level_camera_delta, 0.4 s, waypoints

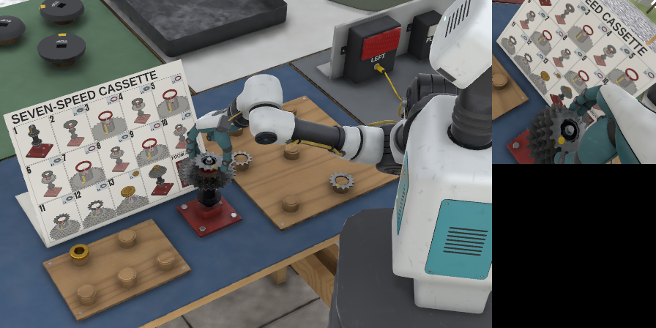R -43 1137 1350, -7 99 -9, -82 0 58, 64, tips 15 7 124, 24 86 125, 6 86 125, -10 41 60, -21 40 54. Base. Camera 1296, 2 65 76, 100 -3 0

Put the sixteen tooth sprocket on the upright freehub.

R499500498500500500485t501506500i500497500m500497500r500501499l500500500 B500500500
